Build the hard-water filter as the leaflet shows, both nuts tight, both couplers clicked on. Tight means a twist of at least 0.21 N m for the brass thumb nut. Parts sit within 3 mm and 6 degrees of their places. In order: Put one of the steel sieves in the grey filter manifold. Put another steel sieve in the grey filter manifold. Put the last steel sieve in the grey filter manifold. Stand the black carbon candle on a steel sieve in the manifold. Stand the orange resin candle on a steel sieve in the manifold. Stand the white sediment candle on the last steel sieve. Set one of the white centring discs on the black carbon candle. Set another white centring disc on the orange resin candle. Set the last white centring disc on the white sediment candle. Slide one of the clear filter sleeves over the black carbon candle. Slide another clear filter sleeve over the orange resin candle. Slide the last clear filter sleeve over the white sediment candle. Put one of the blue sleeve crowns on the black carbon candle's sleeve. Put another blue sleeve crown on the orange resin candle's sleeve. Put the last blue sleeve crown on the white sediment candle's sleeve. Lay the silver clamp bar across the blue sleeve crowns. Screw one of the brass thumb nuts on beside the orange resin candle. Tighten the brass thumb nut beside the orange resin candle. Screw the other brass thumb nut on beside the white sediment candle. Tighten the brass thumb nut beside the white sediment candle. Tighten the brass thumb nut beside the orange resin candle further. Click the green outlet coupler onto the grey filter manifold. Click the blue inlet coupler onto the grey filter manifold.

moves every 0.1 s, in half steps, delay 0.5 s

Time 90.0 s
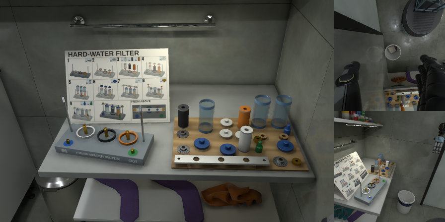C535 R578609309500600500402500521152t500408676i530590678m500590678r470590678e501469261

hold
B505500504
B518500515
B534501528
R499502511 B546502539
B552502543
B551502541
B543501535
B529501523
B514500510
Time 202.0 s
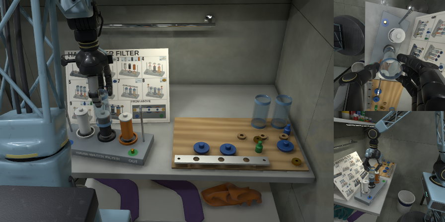C535 R438640472501600502494498600052t500465675i530528677m500540679r470526676e445501379

R500534500e508510522
R500526500
R500518500
hold
Ri500498499
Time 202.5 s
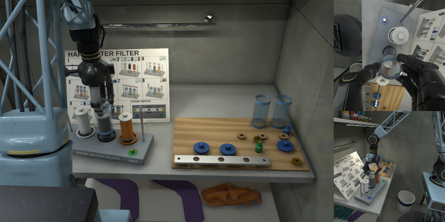C535 R438649472501600502494498600052t500465676i530528677m500540679r470526676e445503384

hold
hold
R503508500t500508499m500489498
Rt500503499i500499500m500496499
R503506503t500499500i500501500m500501500
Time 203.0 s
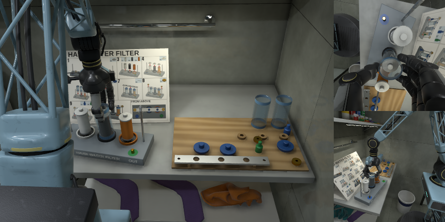C535 R437655472501600502494498600051t500464676i530529678m500539679r470526676e446505388

Rr500501500
R503502503i500501500m500501500r500502500
R501494502t500499500i500501500m500501500
R500474503t500497500i500503500m500503500r500504500
R504454502t500493500i500510500m500507500r500510501
R527436504499498498500t500489500i500513501m500509500r500515502
R552432507499496498500t500491500i500511501m500506500r500513502
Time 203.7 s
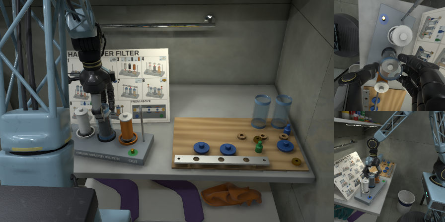C535 R437656472501600502494498600055t500463676i530530678m500540678r470527676e446506389

R584442514500494497500t500495500i500507500m500502500r500509501
R608458515499492496500m500499500
R619470516499490496500m500498500
R619476519501490494500m500497500
R620488518501490494500
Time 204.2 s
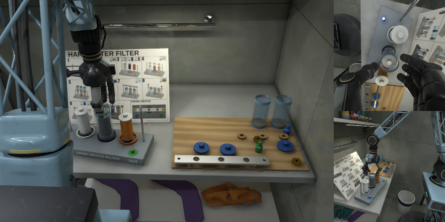C535 R439648473501600502494498600066t500457676i530539678m500547679r470536677e446503384

R620500518499490493500
R622512519501490494500
R620518518501490494500
R622518516501492494500
R620518518502492493500
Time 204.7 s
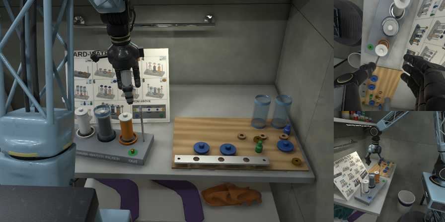C535 R466636477504600503486498599072t500452676i530546678m500548679r470545678e453502380

R620518518502490493500
R620518518502490493500
R620518518501490494500
R620518518501490494500
R620516518503490495500
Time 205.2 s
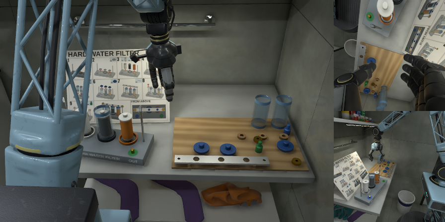C535 R497639482508600503477499597071t500452676i530546678m500546679r470545678e464507387

R620518518503490495500
R620518518502492493500
R620518518502492493500
R620518518503490495500
R619516516503490495500
